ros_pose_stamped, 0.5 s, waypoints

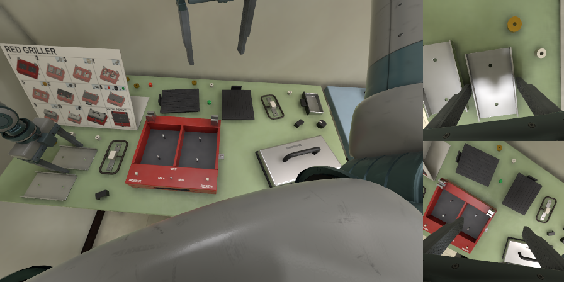R 497 -161 332, 0 0 -100, 0 -100 0, 128. L 523 407 15, 1 0 -100, 92 -40 1, 99. Base. Camera 118 -20 590, 46 -16 -87, -32 -95 0
right_pose: {position: {x: 0.4969, y: -0.1611, z: 0.3321}, orientation: {x: 1.000, y: 0.000, z: -0.001, w: 0.000}}
right_gripper: {position: 0.1280}
left_pose: {position: {x: 0.5229, y: 0.4069, z: 0.0154}, orientation: {x: 0.837, y: 0.547, z: 0.003, w: 0.003}}
left_gripper: {position: 0.0986}
base: {forward: 0.0000, left: 0.0000, turn_left: 0.000}

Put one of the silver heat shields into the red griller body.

left_pose: {position: {x: 0.5228, y: 0.4051, z: 0.0400}, orientation: {x: 0.839, y: 0.544, z: 0.002, w: 0.003}}
left_gripper: {position: 0.0795}
base: {forward: 0.0001, left: 0.0001, turn_left: 0.000}
